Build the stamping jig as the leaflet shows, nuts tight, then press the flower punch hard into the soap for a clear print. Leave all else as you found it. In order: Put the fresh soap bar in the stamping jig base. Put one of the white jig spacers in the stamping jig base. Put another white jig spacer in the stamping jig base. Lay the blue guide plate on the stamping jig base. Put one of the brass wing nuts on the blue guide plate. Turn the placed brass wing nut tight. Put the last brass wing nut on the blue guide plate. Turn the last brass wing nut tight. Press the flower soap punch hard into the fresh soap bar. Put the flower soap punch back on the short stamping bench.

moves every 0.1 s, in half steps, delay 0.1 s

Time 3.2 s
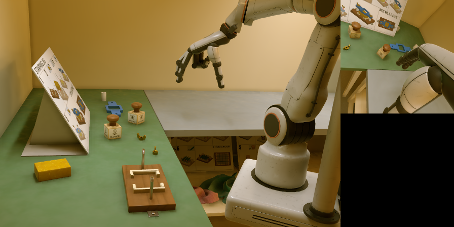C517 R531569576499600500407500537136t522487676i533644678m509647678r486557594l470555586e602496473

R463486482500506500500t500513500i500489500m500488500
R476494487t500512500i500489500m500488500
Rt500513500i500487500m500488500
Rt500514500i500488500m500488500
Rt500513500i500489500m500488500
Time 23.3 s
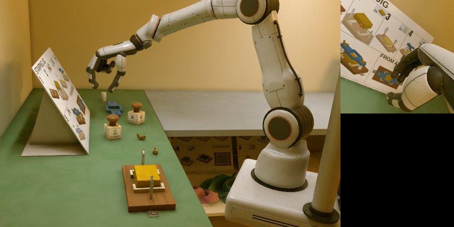C517 R440580582477597498403477496037t522537677i534595678m509595678r486557594l470556585e563501524

R447488588
R443492586503504508500
R435502578503504508500
R428514568503506508500
R425536550501506509500
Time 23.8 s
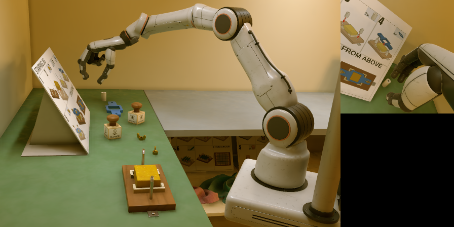C517 R424579607473596499404473499037t522537677i534595678m509595678r486557594l470556585e548517541

R426558527501504509500
R435568509503504508500
R448564495503504508500
R465552488503504508500
R478538489
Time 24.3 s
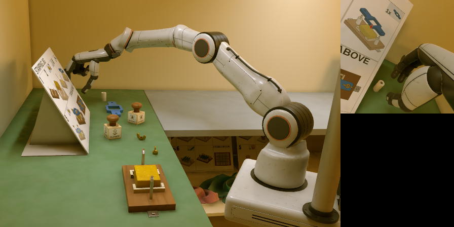C517 R407594614469595500405469502037t522537677i534595678m509595678r486557594l470556585e535536550

R486524490
hold
hold
hold
R500498497
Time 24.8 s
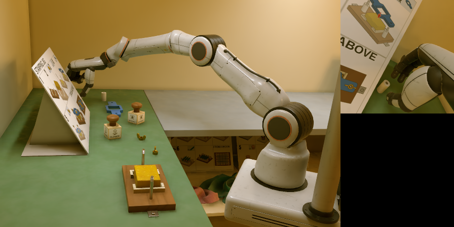C517 R403600613467594501406467503037t522537677i534595678m509595678r486557594l470556585e534538549

hold
hold
R502498496
hold
R502496496
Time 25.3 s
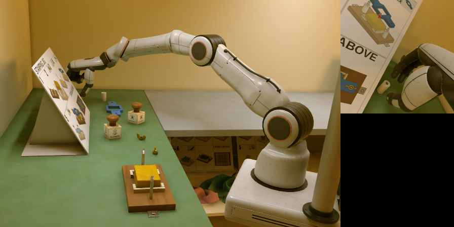C517 R403600613466594501406466503037t522537677i534595678m509595678r486557594l470556585e534537549

hold
hold
R495504489
R487510482500500503500
R487522482
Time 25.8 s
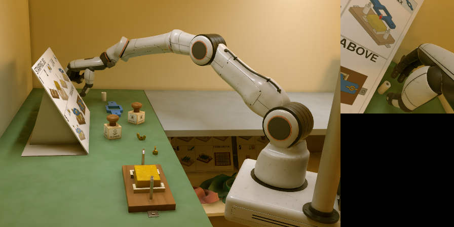C517 R402600612466594501406466503037t522537677i534595678m509595678r486557594l470556585e534537549

R492528489
R495526493
R499520496
hold
hold
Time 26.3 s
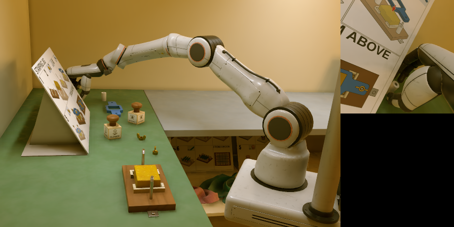C517 R400607609465594501406465503037t522537677i534595678m509595678r486557594l470556585e532539548

hold
R502498499
Rt500504500i500498500m500497500
Rt500506500i500496500m500494500
Rt500506500i500496500
Rt500505500i500495500m500494500
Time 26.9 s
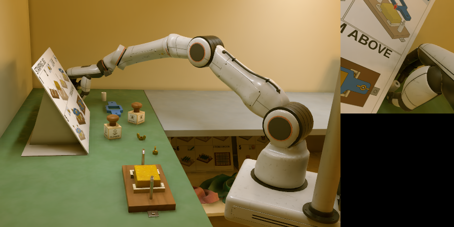C517 R400607609465594501406465503031t522540677i534593678m509593678r486557594l470556585e532539548

Rt500505500i500495500m500494500
Rt499505500i500495500m500494500
Rt499505500i500495500m500494500
Rt500501499i500495500m500499499
Rt500500499i500495500
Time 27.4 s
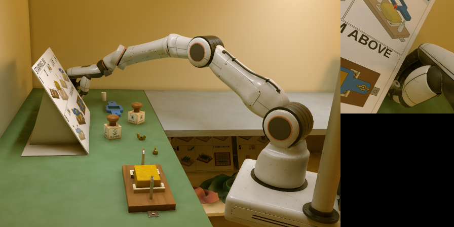C517 R400607609465594501406465503017t521547677i534586678m509585679r486557594l470556585e532539548

Rt500504499i499500500m500497499
Rt500511498i499498499m500494499r500501498l500500498
Rt501517496i499496498m500492498r500500496l500500496
Rr500500496l501500496
Ri499494498m500492497r500500496l501501496
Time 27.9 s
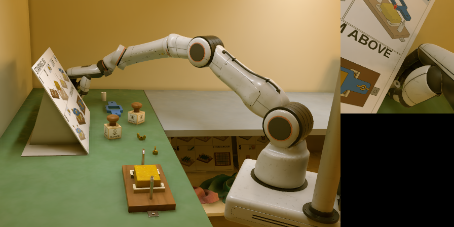C517 R400607609465594501406465503013t522549677i534583678m509583678r486557592l470556583e532539548

Rr500500496l501501496
Rr500500496
Rr500501496l500501497
R502496499t500515495r500501496l500501497
R505482504m499492496r499501496l500501497
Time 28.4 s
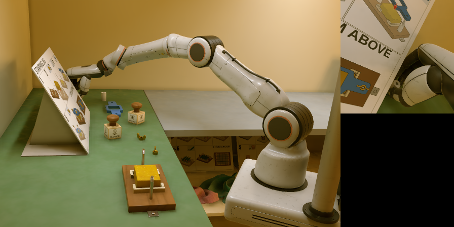C517 R400607609465594501406465503012t522550677i534583678m509583678r486557585l470557577e532539548

R510464508t499515495i499494498r499501496l500501497
R518446515502498499500t499516495m499491496l500501497
R527436520500498497500r500502498l500501498
R539424521499498496500t499518494i498493497m500491496r500502499
R552414515499496496500i498493498m500490496r500502499
